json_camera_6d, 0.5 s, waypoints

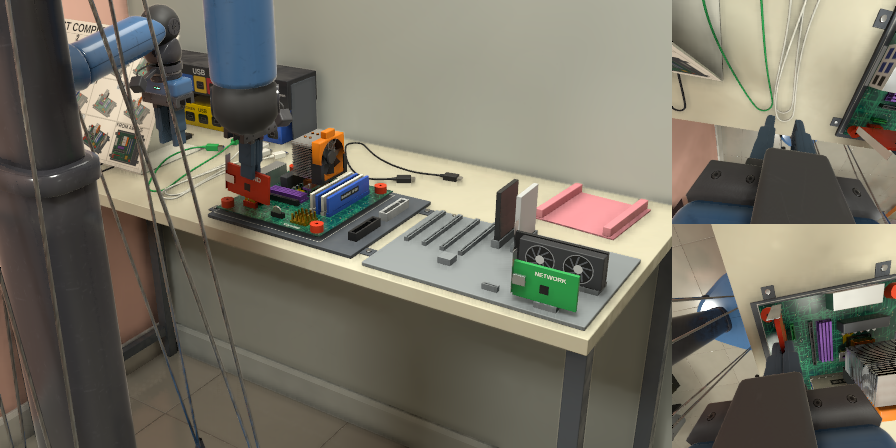R -159 -99 1612, -6 88 47, 58 -35 74, 5. L -326 -172 1729, 3 91 41, 82 22 -53, 26. Base. Camera 1489, -3 -91 -42
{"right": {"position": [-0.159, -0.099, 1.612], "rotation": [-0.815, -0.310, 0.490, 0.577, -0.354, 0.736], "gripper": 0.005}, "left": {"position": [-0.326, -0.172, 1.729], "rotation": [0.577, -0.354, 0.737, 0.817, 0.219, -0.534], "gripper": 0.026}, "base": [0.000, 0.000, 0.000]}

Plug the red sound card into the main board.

{"right": {"position": [-0.160, -0.091, 1.616], "rotation": [-0.817, -0.236, 0.527, 0.577, -0.350, 0.738], "gripper": 0.000}, "left": {"position": [-0.325, -0.172, 1.729], "rotation": [0.577, -0.353, 0.737, 0.817, 0.219, -0.534], "gripper": 0.026}, "base": [0.000, 0.000, 0.000]}
